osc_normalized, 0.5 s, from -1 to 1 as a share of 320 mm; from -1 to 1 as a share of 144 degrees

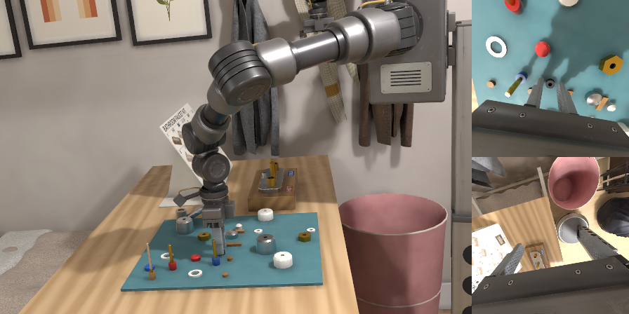R 380 -400 410, -1 0 -100, -97 -24 0, 110. L 467 424 29, 0 0 -100, 24 -97 0, 27. Base. Camera -57 1492 575, 38 -89 -26, -92 -37 -10

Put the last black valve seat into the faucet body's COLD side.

[0.000, 0.000, 0.000, 0.000, 0.000, 0.000, -1.00, 0.001, 0.000, -0.010, 0.000, 0.001, -0.003, 0.76, 0.000, 0.000, 0.000]
